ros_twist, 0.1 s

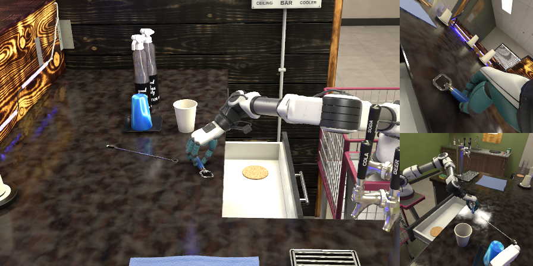R 365 -785 175, 0 -26 -96, 52 -82 22, 16, tips 15 30 124, 21 60 125, 4 60 125, -13 57 122. Camera 1814 -665 1006, -89 -7 -45, -6 100 -3

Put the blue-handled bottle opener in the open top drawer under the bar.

twist: {linear: {x: 0.011, y: 0.035, z: 0.123}, angular: {x: 0.00, y: 0.00, z: 0.00}}
gripper: {position: 0.000}
thumb: {thumb_x: 0.003, thumb_y: -0.021, thumb_z: 0.019}
index: {index_x: 0.000, index_y: 0.000, index_z: 0.000}
middle: {middle_x: 0.000, middle_y: 0.000, middle_z: 0.000}
ring: {ring_x: 0.000, ring_y: 0.000, ring_z: 0.000}
